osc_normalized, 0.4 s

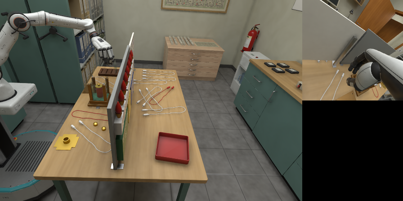R 718 296 206, 10 -9 -99, 77 -63 13, 24, tips 21 44 177, 34 89 179, 9 89 178, -14 57 94, -30 55 84. Base. Camera 993 -990 753, 5 82 -57, 100 -2 6

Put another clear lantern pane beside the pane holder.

[-0.044, -0.522, 0.101, 0.056, 0.034, -0.428, 0.64, 0.000, 0.000, 0.000, 0.000, 0.000, 0.000, 0.000, 0.000, 0.000, 0.000, 0.000, 0.000, 0.000, 0.000, 0.000, 0.000, 0.000, 0.000]
